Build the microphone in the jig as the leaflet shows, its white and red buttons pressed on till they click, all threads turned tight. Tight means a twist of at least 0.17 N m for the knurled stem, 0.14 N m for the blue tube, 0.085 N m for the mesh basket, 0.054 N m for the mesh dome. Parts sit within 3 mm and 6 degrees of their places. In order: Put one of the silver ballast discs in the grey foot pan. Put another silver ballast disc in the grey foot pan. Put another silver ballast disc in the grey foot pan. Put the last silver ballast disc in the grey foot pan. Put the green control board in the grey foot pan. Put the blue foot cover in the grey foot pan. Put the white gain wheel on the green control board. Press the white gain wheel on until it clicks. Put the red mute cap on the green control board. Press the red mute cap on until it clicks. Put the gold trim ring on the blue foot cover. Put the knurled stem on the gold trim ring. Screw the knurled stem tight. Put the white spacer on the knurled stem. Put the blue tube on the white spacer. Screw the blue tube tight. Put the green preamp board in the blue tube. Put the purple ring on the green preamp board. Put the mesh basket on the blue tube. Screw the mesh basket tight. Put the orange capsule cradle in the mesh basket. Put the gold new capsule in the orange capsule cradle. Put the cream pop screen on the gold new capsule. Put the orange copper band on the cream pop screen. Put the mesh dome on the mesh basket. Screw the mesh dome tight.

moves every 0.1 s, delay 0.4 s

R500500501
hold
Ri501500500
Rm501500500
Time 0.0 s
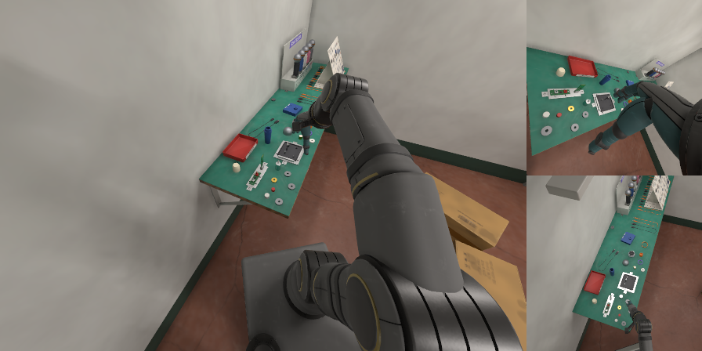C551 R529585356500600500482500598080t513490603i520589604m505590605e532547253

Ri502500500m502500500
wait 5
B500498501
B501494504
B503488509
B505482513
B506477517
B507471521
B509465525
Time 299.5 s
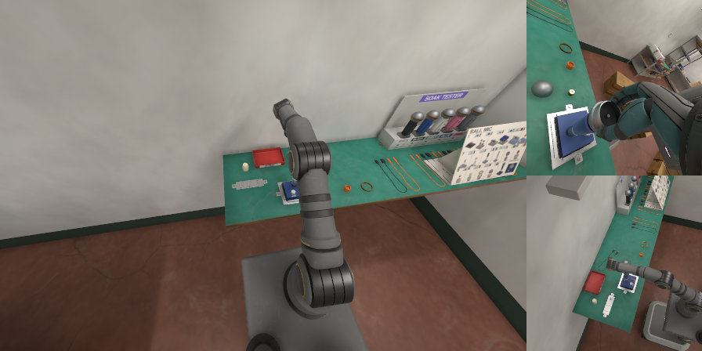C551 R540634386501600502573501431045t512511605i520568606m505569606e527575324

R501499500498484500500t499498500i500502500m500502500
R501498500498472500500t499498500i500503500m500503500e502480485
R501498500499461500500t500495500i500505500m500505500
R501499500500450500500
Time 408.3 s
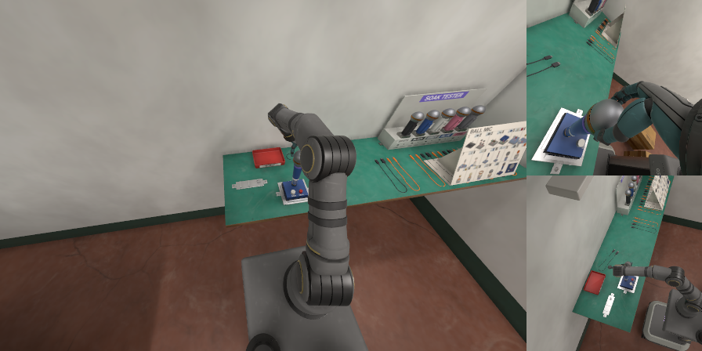C551 R541631386500600500600500496057t513504604i520574605m506574605e534559311

R500499500500445501500
R500499500501451500500
R500500501501457500500
R500500502501462500500
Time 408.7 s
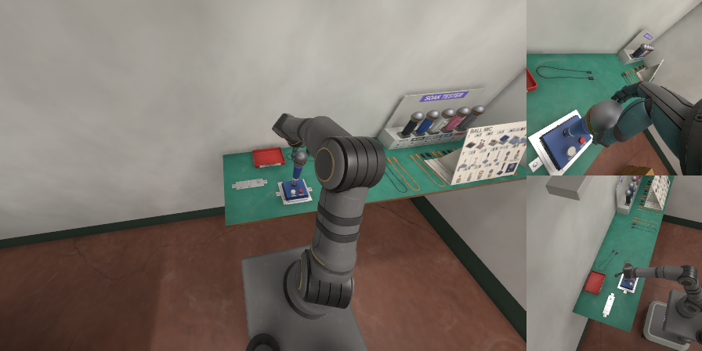C551 R541631387500600499579501561065t513500604i520578605m506578605e537551297

R500500502500465501500e525502497
R501500501500467500500
R501500501500468500500
R500499501500467500500
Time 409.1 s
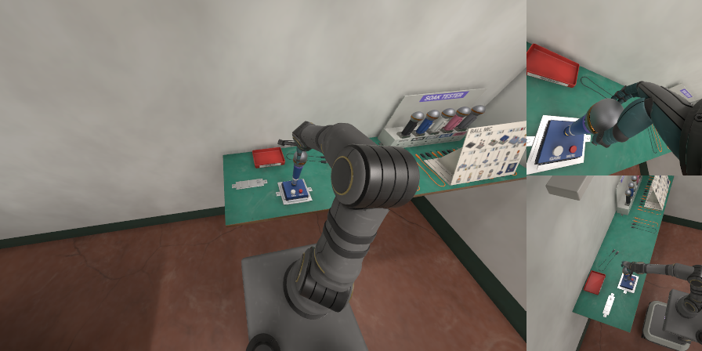C551 R540631386500600500529500596066t513500604i520578605m506578605e541549291

R500499501500465501500
R501499501500462501500
R501499500500456501500
R501499500501450500500
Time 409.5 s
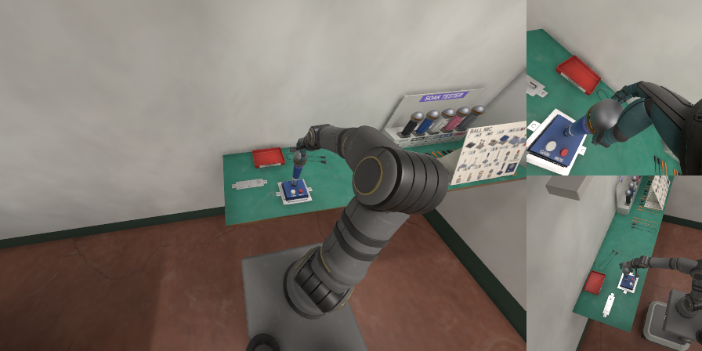C551 R540632387500600500487500599066t513500604i520578605m506578605e553551291

R501499500501446500500
R500500501500444500500
R500501500500447500500e509545540
R500502500500453500500
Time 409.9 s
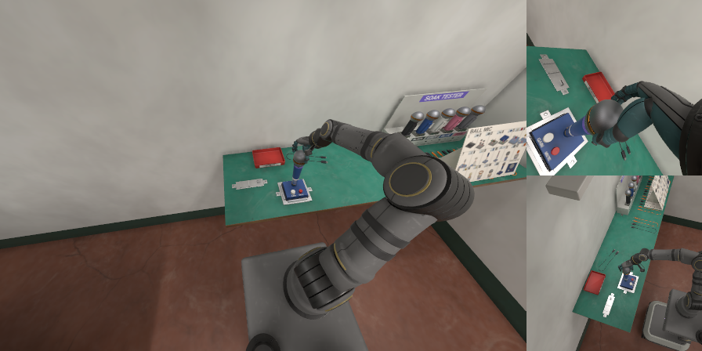C551 R540631387500600499439500580066t513500604i520578605m506578605e572564295

R500501499500464500500
R499500499499474500500
R499500499499485500500
R500500500
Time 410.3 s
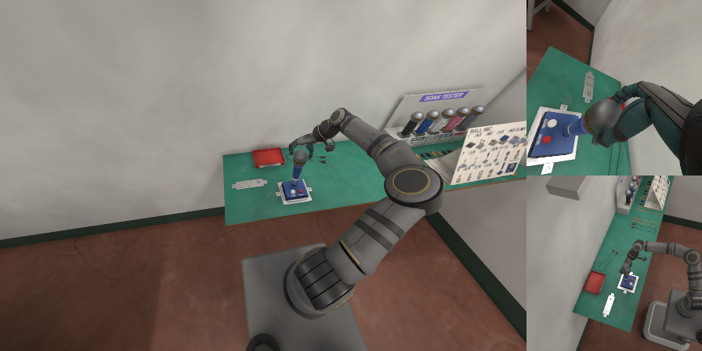C551 R540631387500600501403500522066t513500604i520578605m506578605e577580308

hold
hold
hold
Rt500506500i500496500m500495500
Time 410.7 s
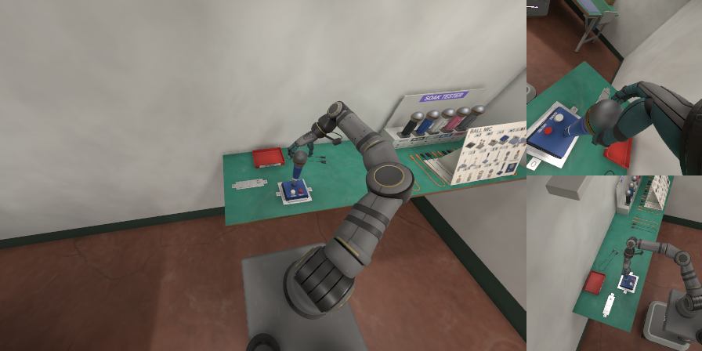C551 R540631386499600500400499491066t513500604i520578605m506578605e574584314

hold
R500500500500499499500i500496500m500495500
Rt499505500i500496500m500495500
Rt499505500i500495500m500495500
R500499500500501500500t499500500m500498500
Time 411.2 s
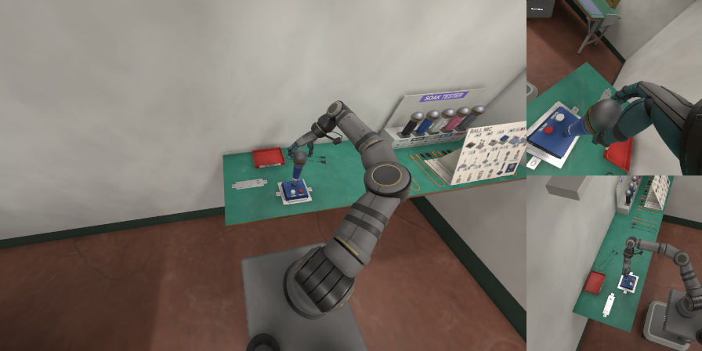C551 R540631386499600500400499491059t513503604i520575605m506575605e574584314

R500499500500508500500t500501500i500501500
R500499500500517500500t500506500i500499500m500498500
R500500500500529500500t501508500
R500500500501539500500i500497500
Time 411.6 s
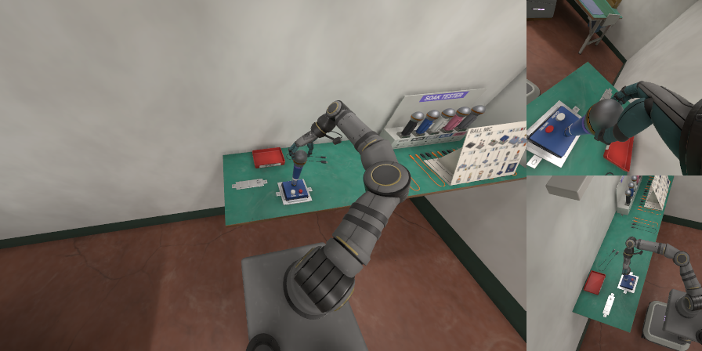C551 R540631386500600500400500491054t513505604i520572605m506572605e574584314

R500499500501549500500m499496500
R500499500500555501500t500506500
R500500500500557501500
R500500501500555501500
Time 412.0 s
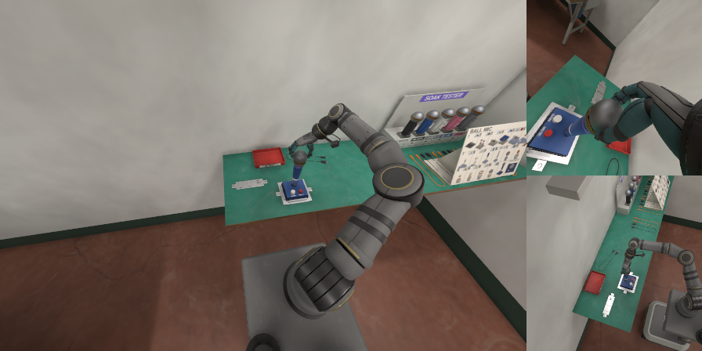C551 R540631386501600500403501523053t513506604i520572605m506572605e577578306

R500500501500548500500
R500501501500541500500
R500500501500535500500
R500500501500531500500
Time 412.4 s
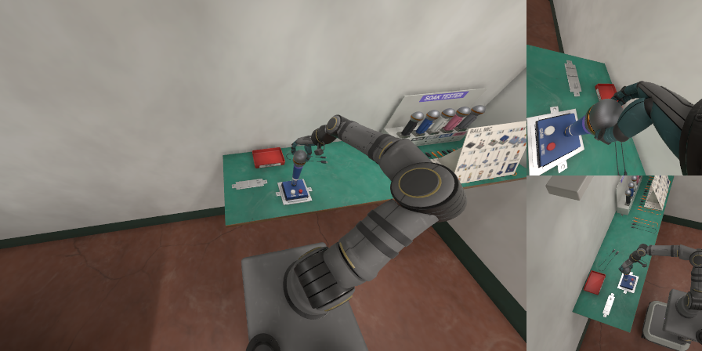C551 R540632386500600499442500581053t513506604i520572605m505572605e570561294

R500500501501530500500
R500500500501530500500
R500499500500531500500
R500499501500533500500
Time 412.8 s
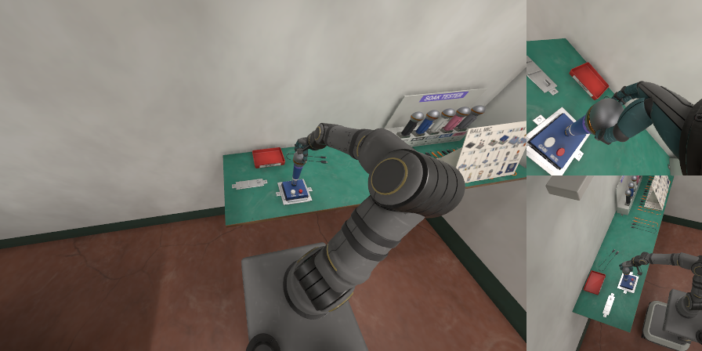C551 R541632387500600499486501599053t512506604i520572605m505571605e552551291

R501499501500538499500
R501499501500544499500e489504513
R501500501500551499500
R501500501500557499500
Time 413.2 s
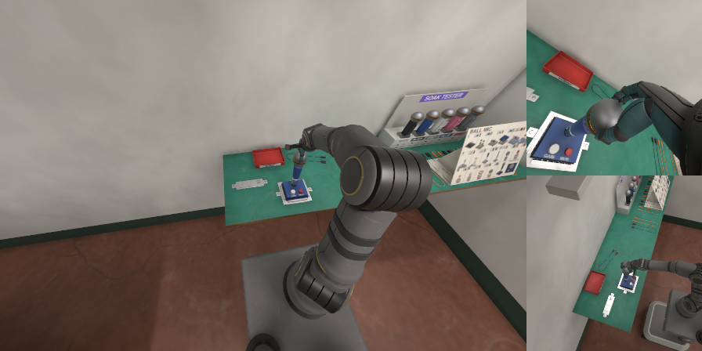C551 R540632386499600500525501597053t512506604i520572605m505571606e540549291

R501500501500560499500
R501500500500561499500
R501500500499556499500
R500500499499549499500
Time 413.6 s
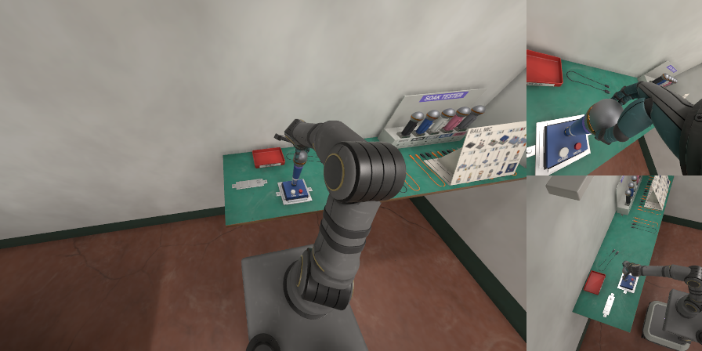C551 R541631386499600500577501564053t512506604i520572605m505571606e536551298

R500500499499538500500
R500500499499527500500
R501500500499515500500
Rt502506500i499497500m501497499
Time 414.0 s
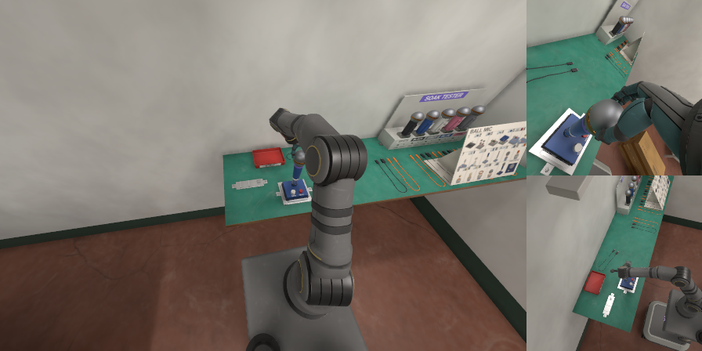C551 R541631386500600500600500497053t512506604i520572605m505571606e532560311

R501500500500502500500
hold
hold
Rt501505500i499498500m500498500
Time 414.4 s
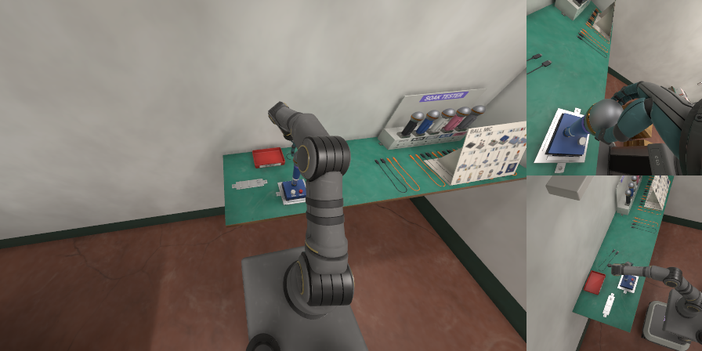C551 R541631386500600500596500473053t512506604i520572605m505571606e531565317

R501500501500498500500t500502500i500499500m500499500
R500500501500492500500t500499500i500501500m500501500
R500500500500484500500t500499500i500502500m500501500
R500500500500473500500t500498500i500503500m500502500e507484482
R501499500500463500500t500497500i500503500m500503500
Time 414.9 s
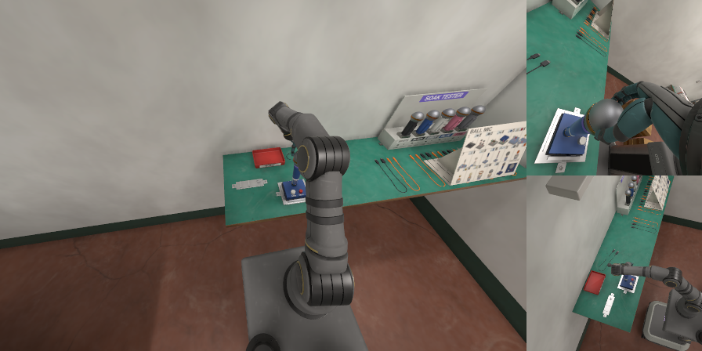C551 R541631386500600500596500472053t513506604i520571605m505571605e531565317

R501499501500453500500t500495500i500505500m500506500
R500499500500446500500
R500500500500442500500t500498500
R500500500500441500500
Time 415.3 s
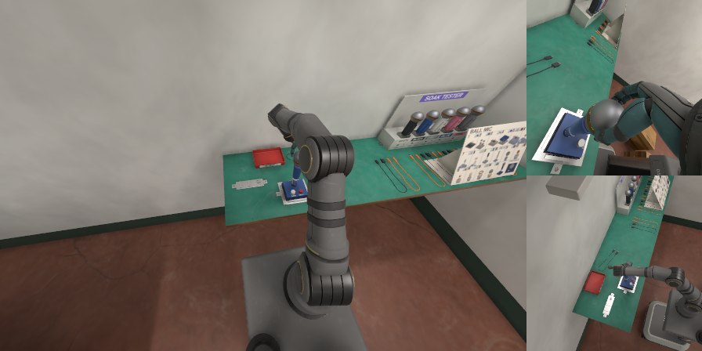C551 R541632386500600500600500496057t513504604i520574605m505573605e533559311

R500499501500445501500
R499499501500450501500
R500499501501457501500
R500500501501462500500
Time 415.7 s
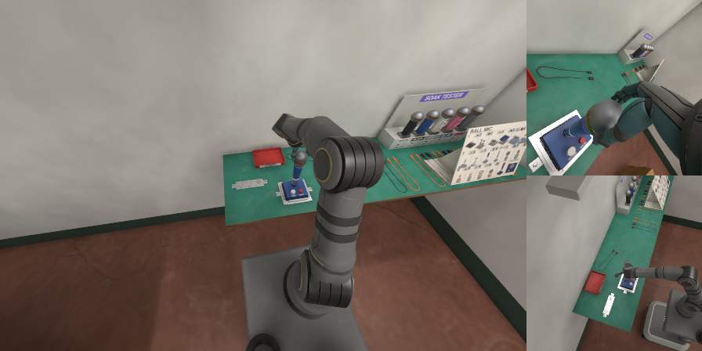C551 R541631387500600500579500561066t513500604i520578605m505578605e536551297

R501500501500466500500
R501500501500467500500e531504500
R501500501500468500500
R501499501500467501500
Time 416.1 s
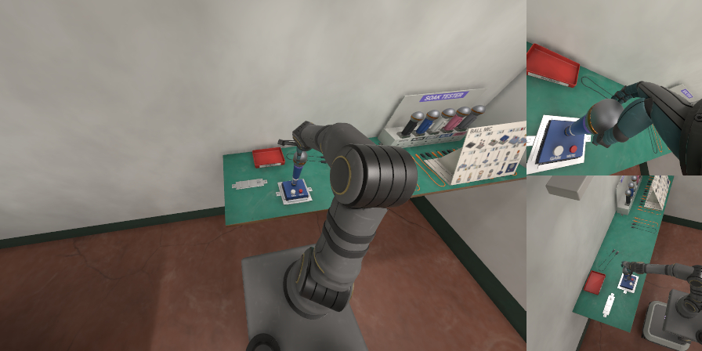C551 R540631386500600500528501596066t513500604i520578605m505579605e540549291

R500499501500465501500
R500498501501462501500
R501499501501456500500
R501499501501450500500
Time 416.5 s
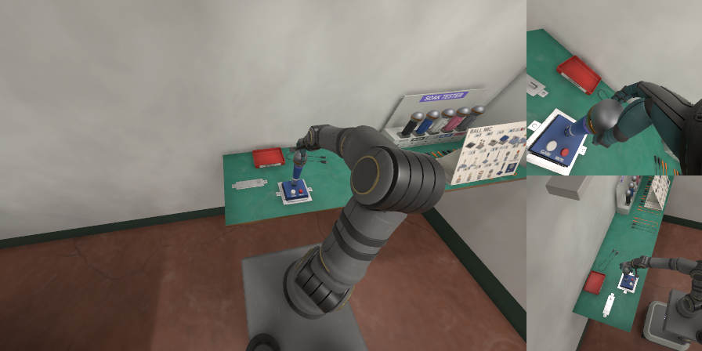C551 R540632386500600499487501599066t513500604i520578605m505579605e553551291

R501500501500446500500
R501500500500444500500
R500501500500447500500
R500501499500453500500
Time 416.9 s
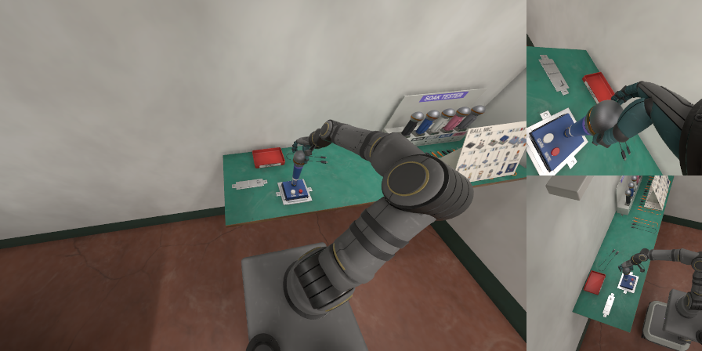C551 R540631387500600500439500580066t513500604i520578605m505579605e571563295

R499501499499464500500
R500501499499474500500
R500500499500485500500
R500500500
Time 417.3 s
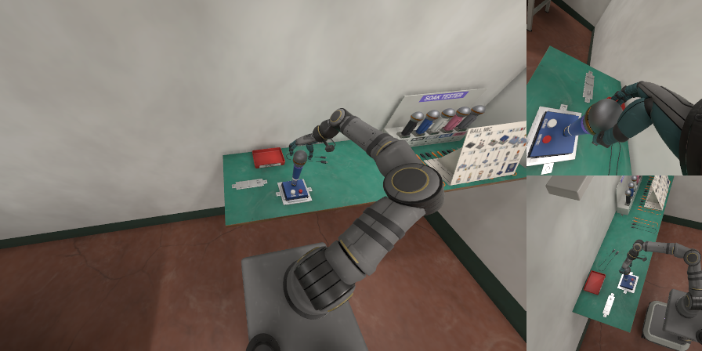C551 R540631387500600501403499523066t513500604i520578605m505579605e576579308

hold
hold
hold
R500499500t500506500i500496500m500495500
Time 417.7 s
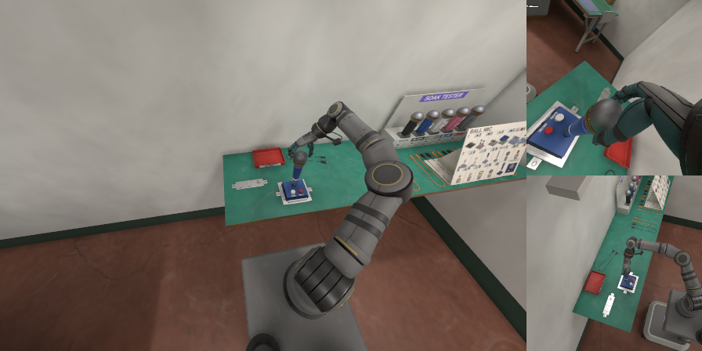C551 R540632386499600500400499492066t513500604i520578605m505579605e574583314

hold
R500499500500499500500i500496500m500495500
Rt500505500i500496500m500495500
Rt500501500i500496500m500495500
R500500500500501500500i500496500m500495500
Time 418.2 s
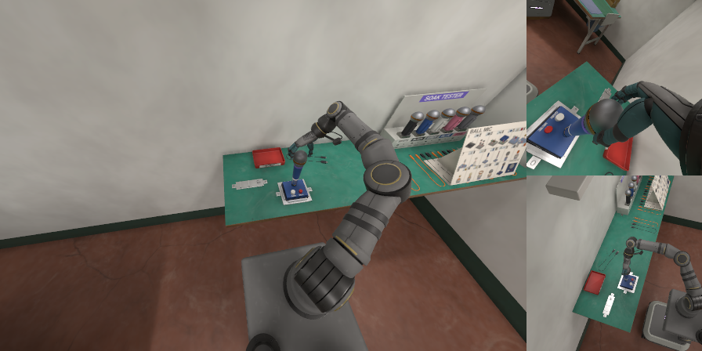C551 R540632386499600500400499491059t513504604i520575605m505575605e574583314

R500500500500508500500t500501500i501500500m501500500
R500500500500517499500t500507500i500499500m500499499e509492486
R500500500500529500500t500508500
R500499500500539500500m500497500
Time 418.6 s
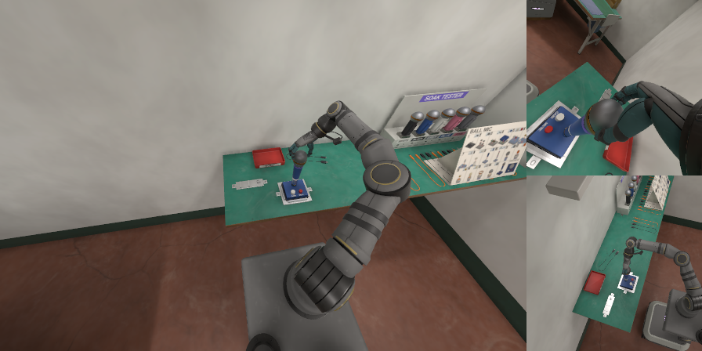C551 R540632386499600500400499491054t513504604i520572605m505571606e573583314

R500499500500549500500i500498500
R499500500500555500500t501506500
R500500500500556500500
R500500500500554501500
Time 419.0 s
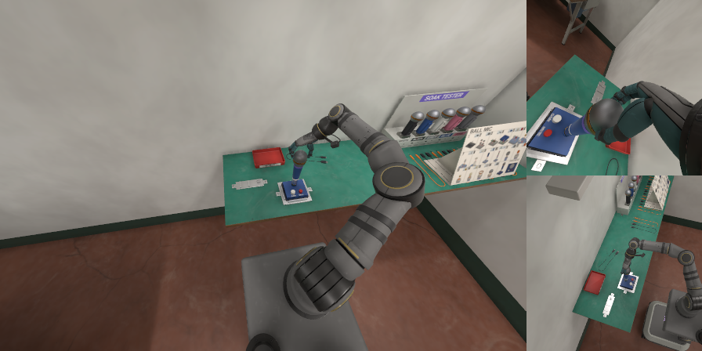C551 R540631386500600500403500523053t512506604i520572605m505572605e577577306

R500500501500548501500
R500501501500541500500
R499500501500535500500
R499500501500532499500
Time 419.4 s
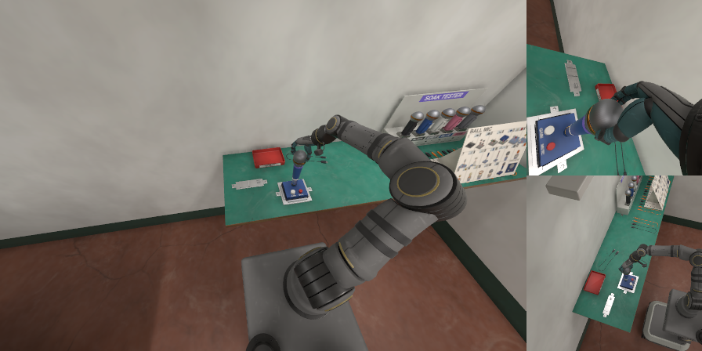C551 R540631386500600500441500581053t512506604i520572605m506572606e569560294

R500500501500530499500
R500499501500530500500
R500499501500531500500
R499500501500534500500
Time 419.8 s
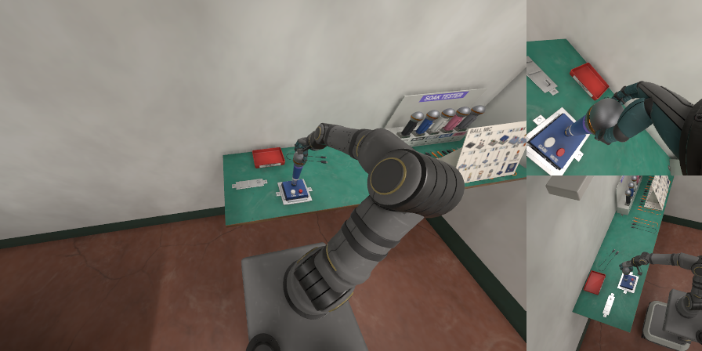C551 R540632387500600500486500599053t512506604i520572605m506572605e551551291

R500500501500538499500
R500499501500543499500
R501499501500550499500
R501500501500557499500e492513530
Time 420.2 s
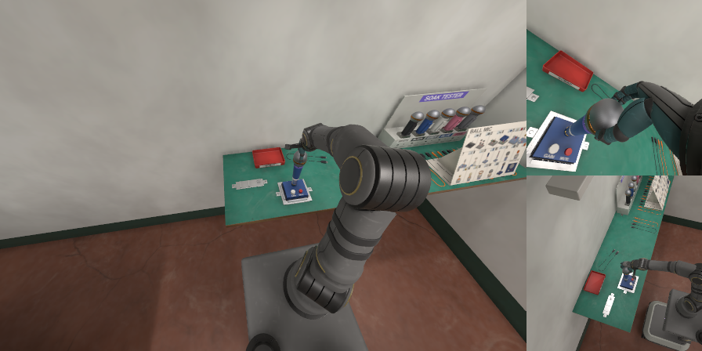C551 R540632386499600500526501597053t513506604i520572605m506572606e540549291

R500500501500560499500
R500500501500561499500
R500500500499556499500
R500500500499549500500t502506500
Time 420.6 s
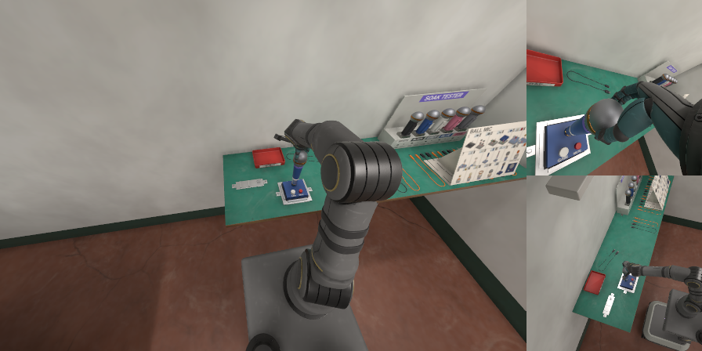C551 R541631386499600500577501564053t513506604i520572605m506572606e535551298

R500500500499538500500
R500500500499527500500
R500500500499515500500
hold
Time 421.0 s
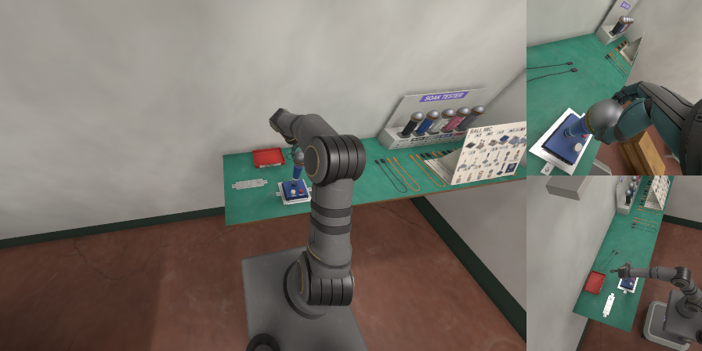C551 R541631386500600500600500497053t513506604i520572605m506572606e532560311

R501500500500502500500
hold
hold
Rt501505500
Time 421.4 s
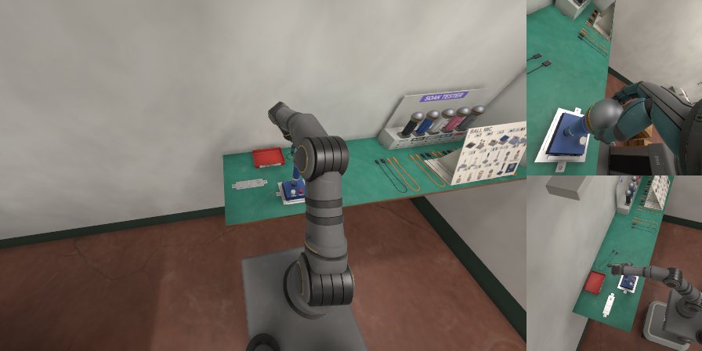C551 R541632386500600500596500473053t513506604i520572605m506571606e530565317

R501500500500498500500t500502500i500499500m500499500
R501500500500492500500t500499500i500501500m500501500
R501499501500484500500t500499500i500502500m500502500
R500499501500473500500t500498500i500503500m500503500
R500500500500463500500t500498500i500503500m500503500
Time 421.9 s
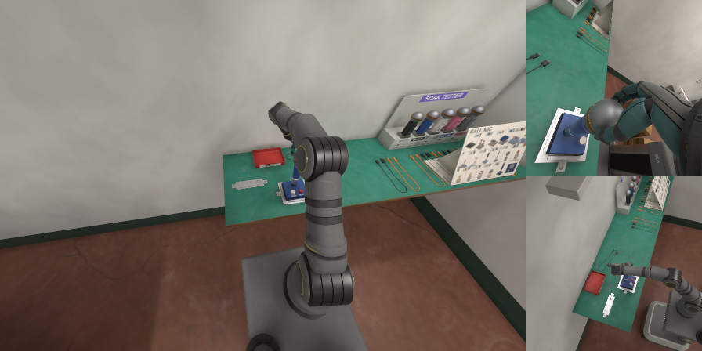C551 R541632386500600500596500473053t513506604i520572605m506572606e530565317

R500500500500453500500t500495500i500505500m500506500
R500499500500446500500t500496500
R500499500500442500500m500503500
R500499500500441500500
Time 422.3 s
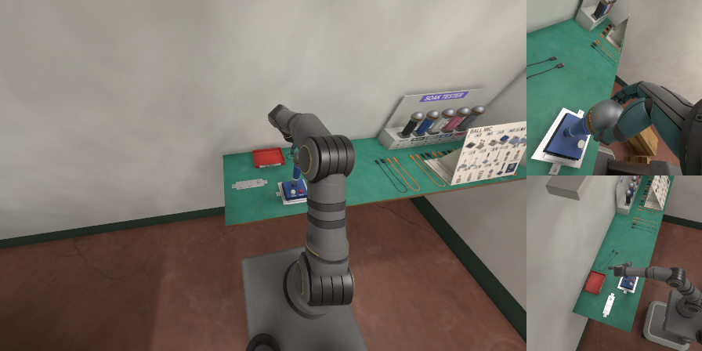C551 R541632386500600500600500503058t513504604i520575605m506574606e531559310

R500500500500445500500
R500500501501451501500
R500500501500457501500
R500499501500462501500e520499493
